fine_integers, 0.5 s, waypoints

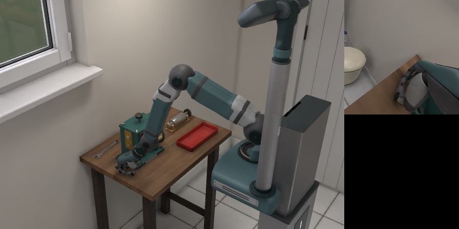R 600 156 -4, 0 0 -100, 97 25 0, 1, tips 18 34 106, 18 57 108, 6 45 63. Base. Camera -524 1267 1266, 53 -67 -52, -79 -62 0
59970,15594,-398,19227,24841,21,147,1758,3448,10572,1840,5723,10785,631,4468,6267,0,0,0

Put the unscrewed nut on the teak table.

59901,15568,-495,19241,24826,-47,841,1731,2873,10636,1747,6317,10789,630,4419,6330,2,0,6
